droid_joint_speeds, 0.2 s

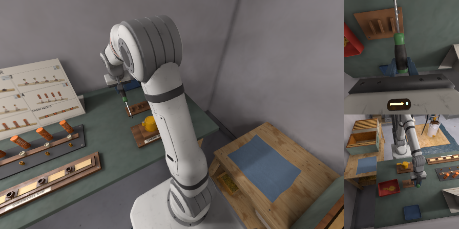R joints -6 20 98 -3 42 11, 654 55 112, 35 0 -94, 4 100 2, 29. Torso joints 390. Camera -7 107 562, 59 -33 -73, -49 -87 0

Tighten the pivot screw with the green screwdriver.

[0.16, -0.52, 0.70, -0.09, -0.74, -0.15, 1.00, 0.000]
